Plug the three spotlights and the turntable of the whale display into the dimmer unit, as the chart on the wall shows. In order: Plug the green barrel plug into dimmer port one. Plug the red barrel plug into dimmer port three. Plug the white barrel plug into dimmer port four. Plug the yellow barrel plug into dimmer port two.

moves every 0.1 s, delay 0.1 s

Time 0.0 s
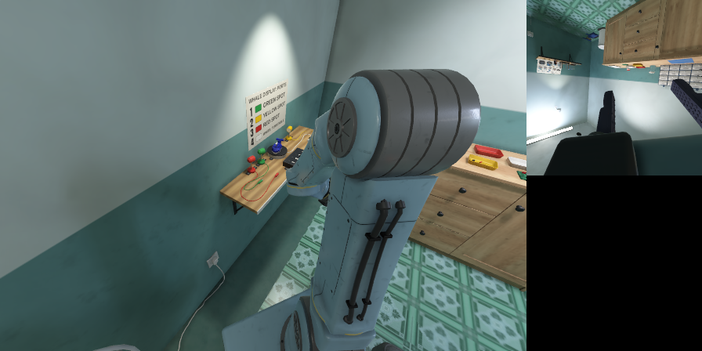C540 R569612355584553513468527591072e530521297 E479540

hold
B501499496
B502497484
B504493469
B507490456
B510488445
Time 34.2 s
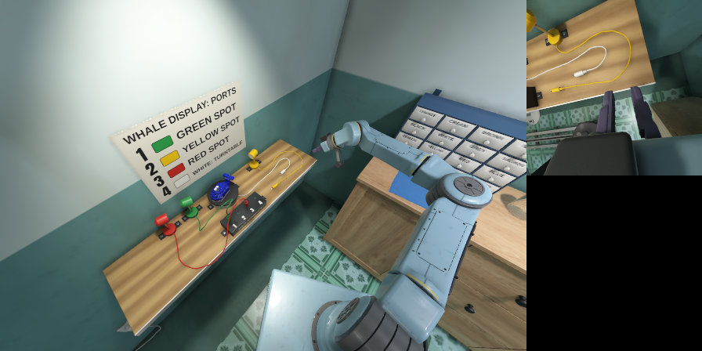C551 R568648408452578541575512565021e629603314 E518551

hold
hold
hold
hold
hold
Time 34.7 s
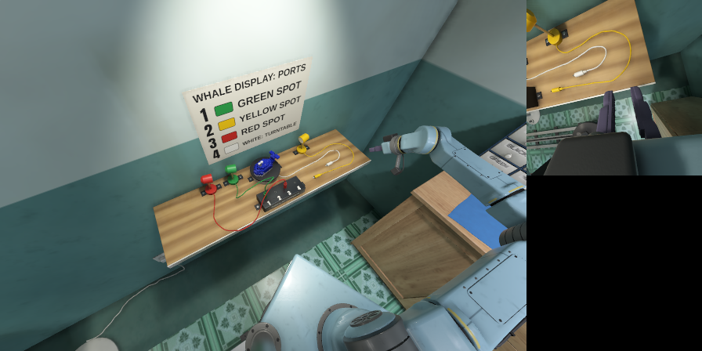C555 R609647386464578552589512544021e645602280 E532555

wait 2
R499504500496502502500
R498509501492504504500
R497513501489506505500
R496514500486508506500
R496514500485509507500
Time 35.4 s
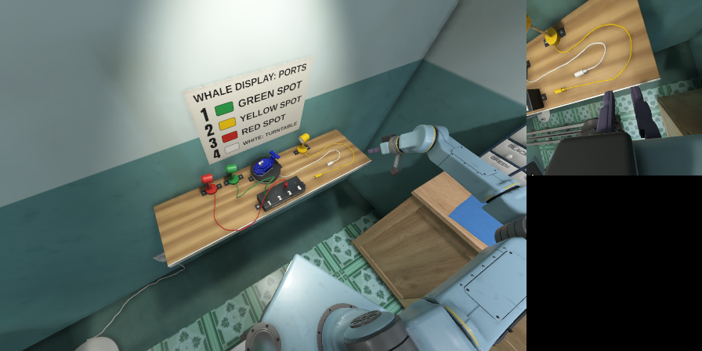C555 R608651386463581546591520537021e644602283 E533555

R495514500485509507500
R495514500485510506500
R495512500485510505500e491504515
R495512499485509505500
R495511499485509505500
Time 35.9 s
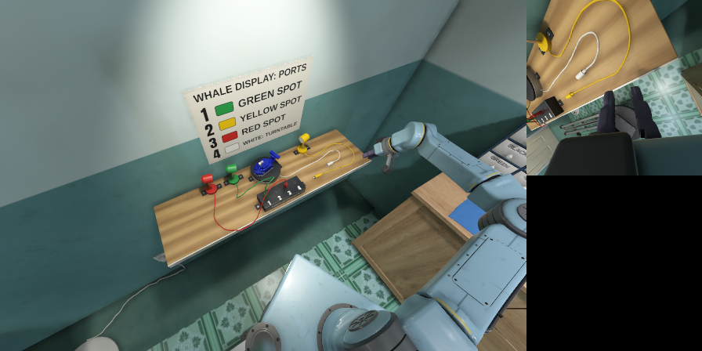C555 R606658386460587528592538511021e639602292 E533555

R493510499485510505500
R494509499485510504500
R494508499486510504500
R493507500486511504500
R493507500485511504500
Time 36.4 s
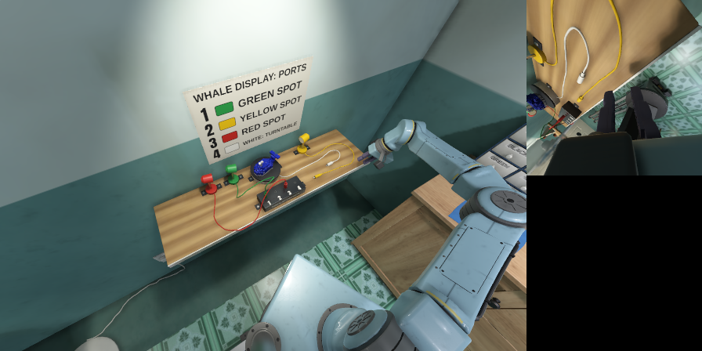C555 R603664385456589511587545482021e633603300 E533555

R492506500485511504500
R491504501485511503500
R492502502486511503500
R491501502486512503500e488505513
R491500502486512502500e488506513
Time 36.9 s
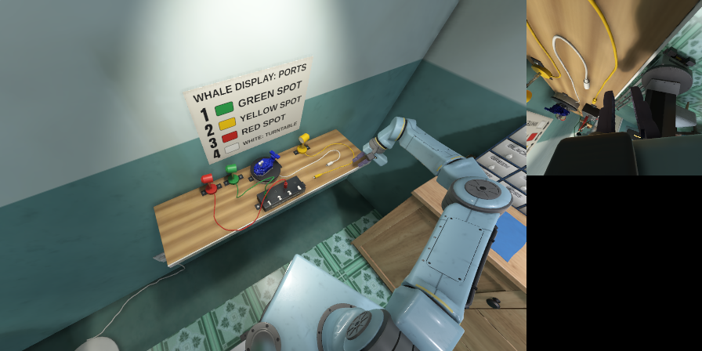C555 R598666386451587496577541451021e626605308 E533555

R490499503486512502500
R489498505486512502500
R488496506486512502500
R486494506487512502500
R486493507487512502500
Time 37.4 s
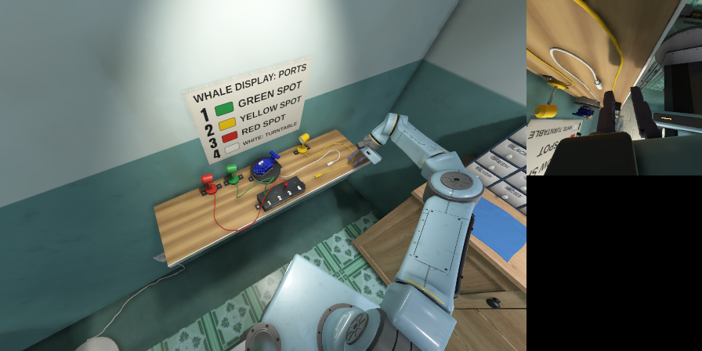C555 R592665388446583486561526425021e618607315 E533555

R485493508487512502500
R483494510487513502500
R483496510488512502500
R484500509490510502500
R486503507492508502500
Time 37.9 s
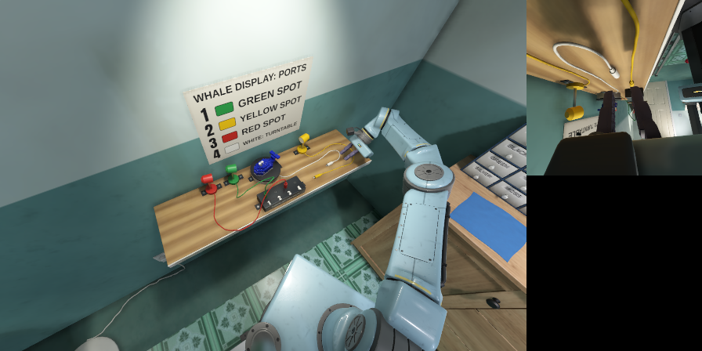C555 R584662393439577480540507409021e607609323 E533555

R492504504495505501500
R496502502498502500500
R499501501
hold
hold
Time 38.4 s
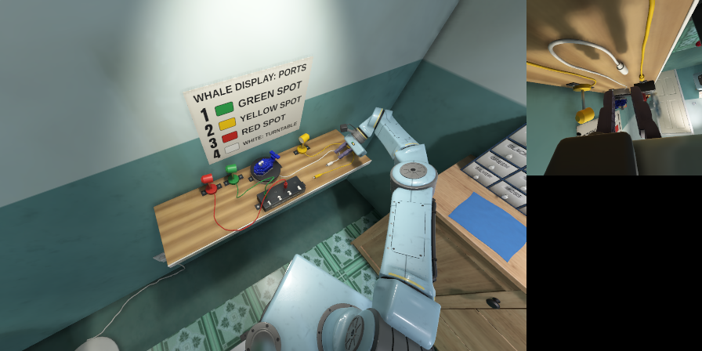C555 R580663395437574479532500405021e602612325 E533555

hold
hold
R495509497500501500503
R490517494
R489520493e513508492
R490518494e510509493
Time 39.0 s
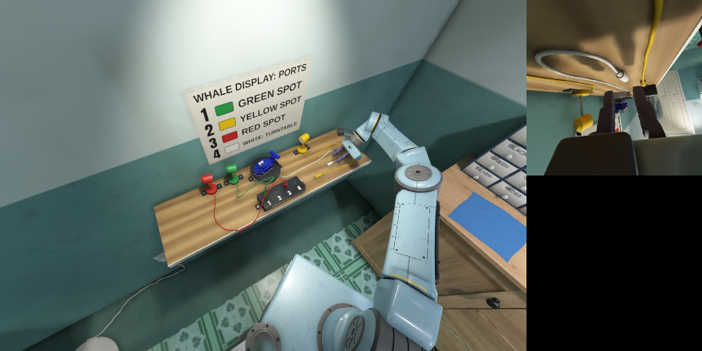C555 R577668393436574479531500405024e605613324 E533555

R493515496500501500500
R495509498
R497506499
hold
R500501500
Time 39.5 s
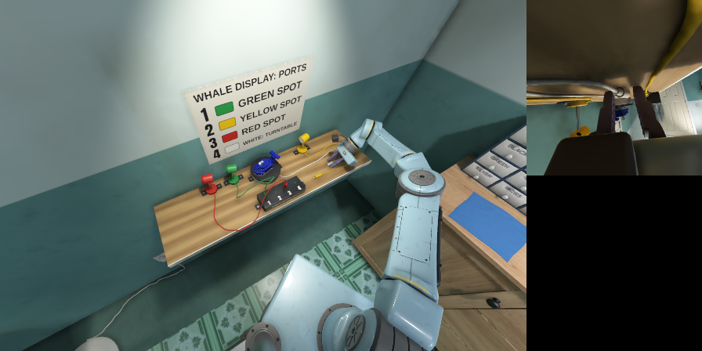C555 R574674391436574480530500405024e608616322 E533555

R500500500500500500475
hold
hold
hold
hold
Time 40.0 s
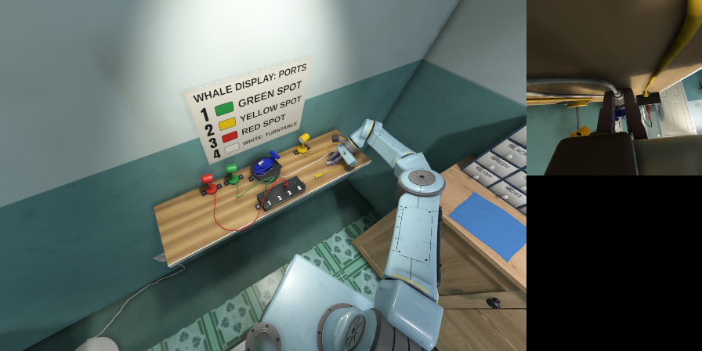C555 R574674391436574480530500405012e608616322 E533555

hold
hold
hold
R497487498502498501500
R494474497504496502500
R493472496508494505500
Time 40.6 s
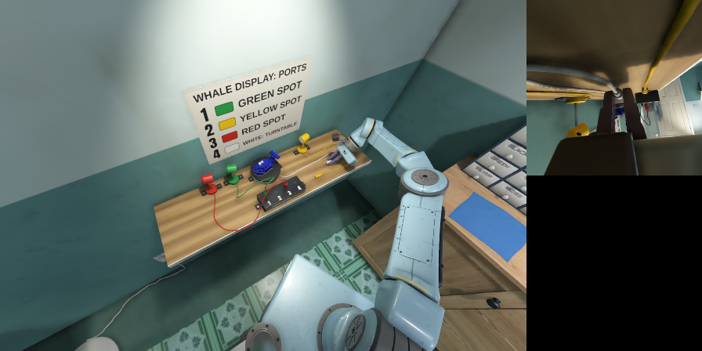C555 R573670391436574480532503405011e609615322 E533555

R493479496512492507500
R495484496514491507500e516497488
R495485495515491507500e517502488
R494488495515491507500
R494489494516491506500
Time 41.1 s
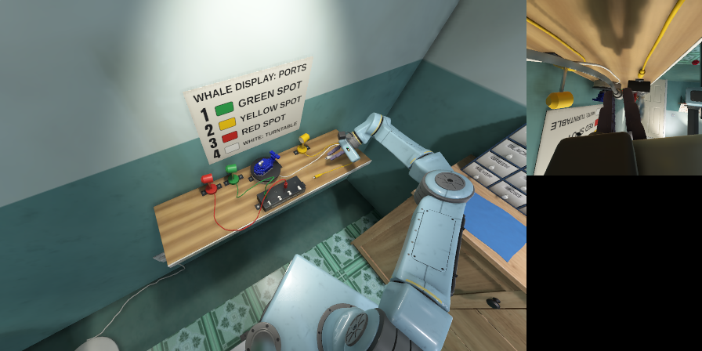C555 R569660388429569487545529415011e617610316 E533555

R493489494516491505500
R493490493516491505500
R493492492517492504500
R493493492517492503500
R493494491517492503500
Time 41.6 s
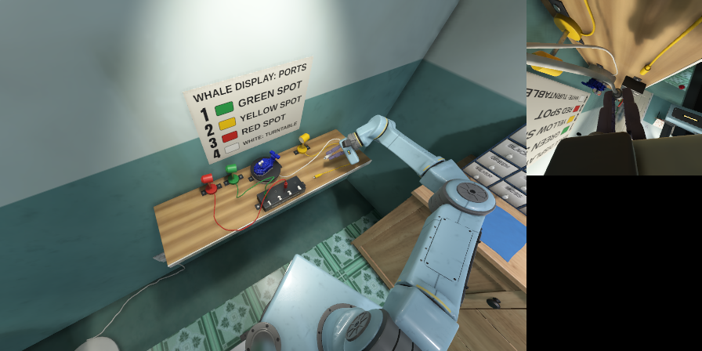C555 R565655385425565496553557438011e625611309 E533555

R492495491517493502500
R492495491517493501500
R492497490517492501500
R492498490517493500500e511511488
R493499490517493499500
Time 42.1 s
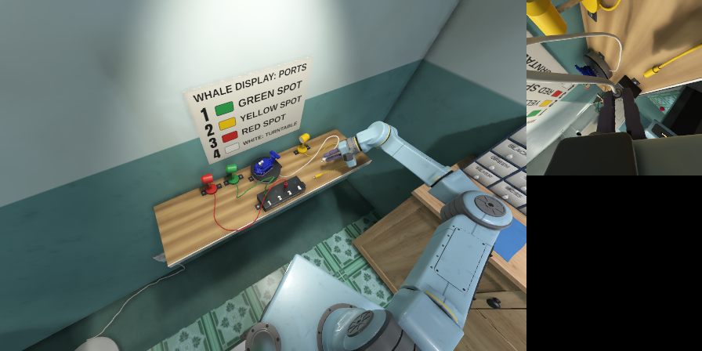C555 R561652380422563506558575468011e632614302 E533555

R493499490517493499500
R492500490517493499500
R493500490517493498500
R492501490517493497500
R493501490517493496500
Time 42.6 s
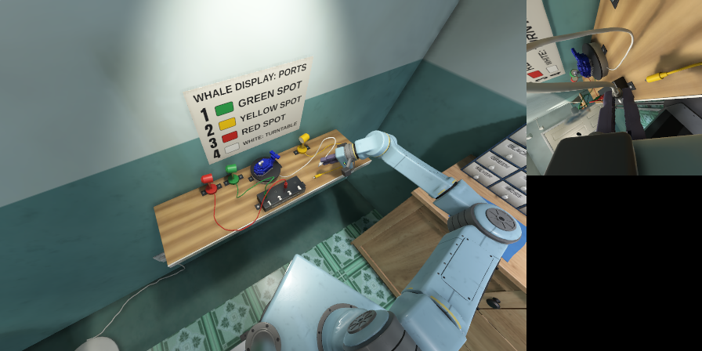C555 R556652374422561516562578503011e637618296 E533555

R493501490517493495500e506505491
R493501490517493495500e506504491
R492501490517493495500e505502492
R492500490516493494500e504497494
R493501490516493493500
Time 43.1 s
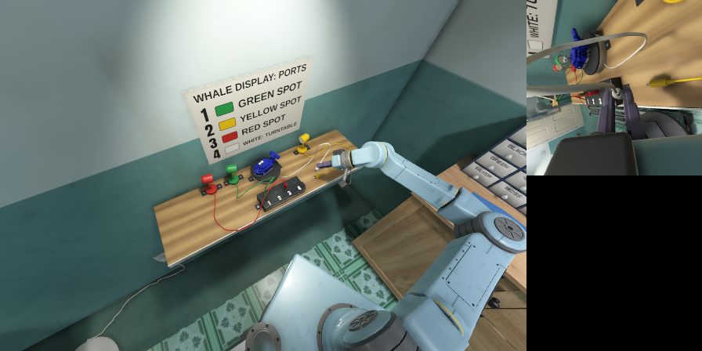C555 R552652368425561525566566536011e640620291 E533555

R493501490516493492500
R493500490516493492500e503493496
R493501490515493492500
R493501490514493491500
R492501490514493490500e501486498
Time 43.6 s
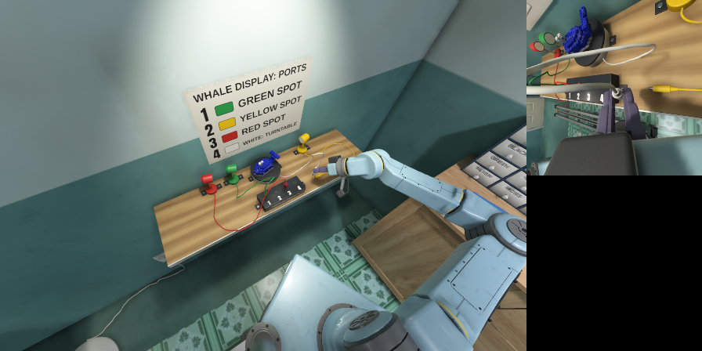C555 R548652363430563534567541562011e642616288 E533555

R492501490514493490500e499487500
R491502491514492490500e499487501
R489503491513492489500e497484504
R482506492511493489500e490488513
R475508493510494491500
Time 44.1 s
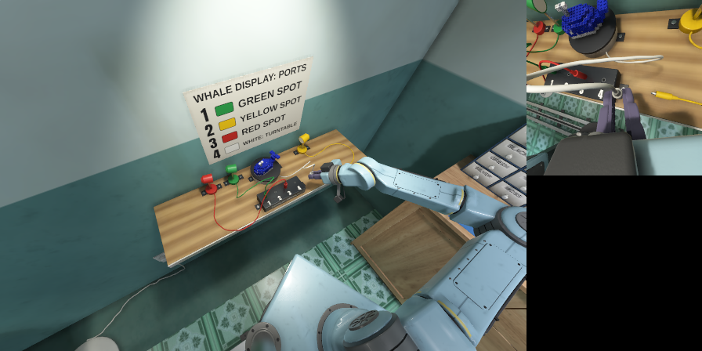C555 R543653357437566541562510578011e641608289 E533555

R473510498506497495500
R477509503
R485507505
R494503503
hold
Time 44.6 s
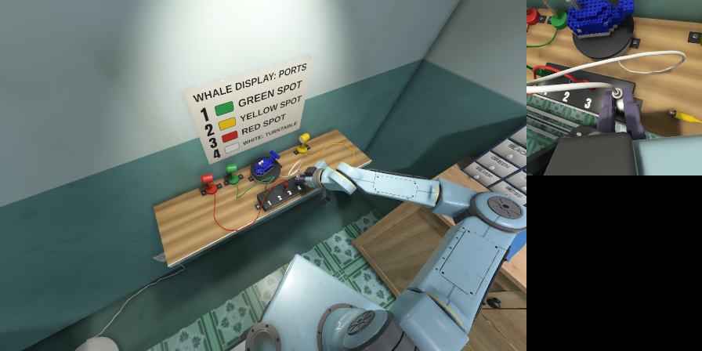C555 R531657357440567543559500581011e634609299 E533555

R499500500
hold
R500500500
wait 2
R498501500
R497502500
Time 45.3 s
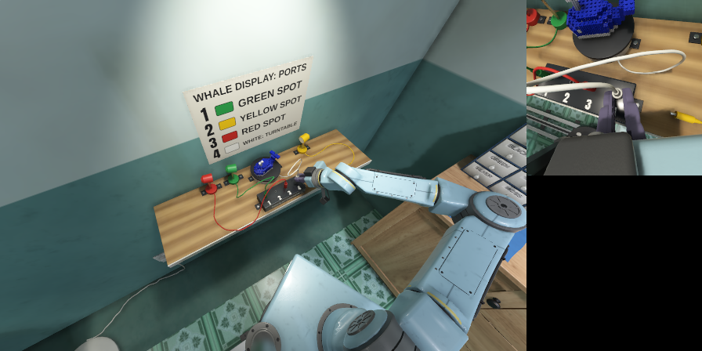C555 R531657357440567544559500581011e634609299 E533555

R497502500
R498503499
R499505499
R500506500
R500507501
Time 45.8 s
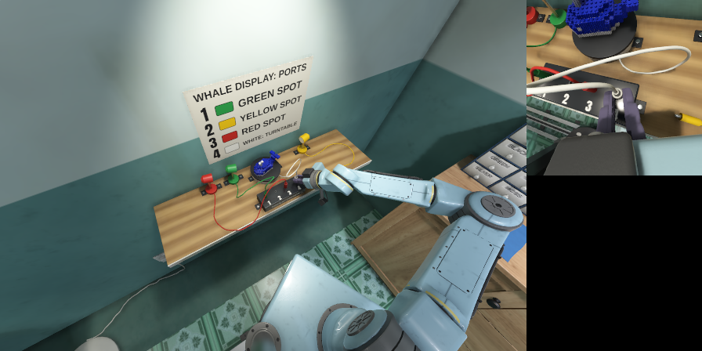C555 R530659357440567544559500581011e633611300 E533555

R499510501
R499511501
R500512501
R500509501
hold
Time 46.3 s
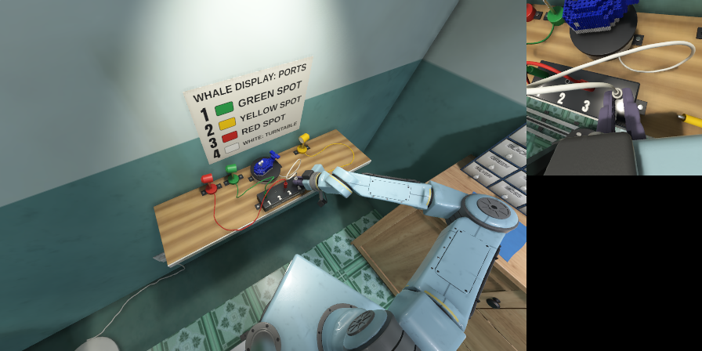C555 R530662357439566544558500581011e634614301 E533555

R499509501
hold
R499508501
R499506501
R499503501
R499501501
R499499501
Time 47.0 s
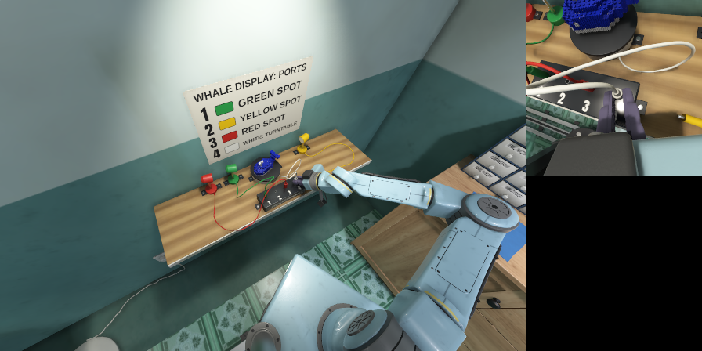C555 R530661357439566544559500581011e634613300 E533555

hold
hold
R500499501500500500510
hold
hold
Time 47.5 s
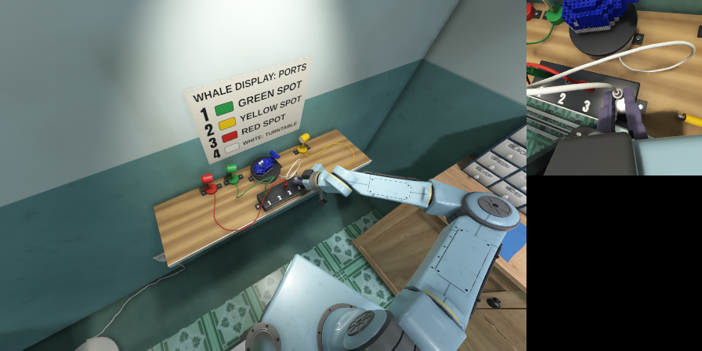C555 R530661357440567543559501581012e633612301 E533555

R500499501501500500500
R502497498
R505492494
R510485490498501502500
R515479488495502504500
